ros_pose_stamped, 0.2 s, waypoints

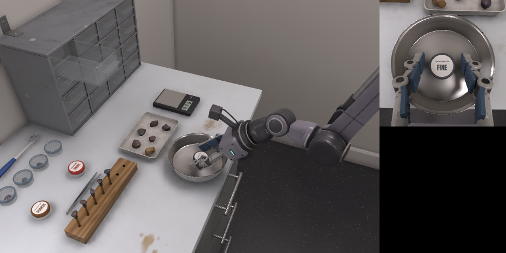R 568 -118 40, 71 0 -71, 0 -100 0, 56. Camera 375 421 662, 28 -68 -68, -92 -38 0
pose: {position: {x: 0.5684, y: -0.1183, z: 0.0400}, orientation: {x: -0.924, y: 0.000, z: -0.383, w: 0.001}}
gripper: {position: 0.0557}

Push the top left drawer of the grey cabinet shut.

pose: {position: {x: 0.5720, y: -0.1188, z: 0.0909}, orientation: {x: -0.924, y: -0.001, z: -0.382, w: 0.000}}
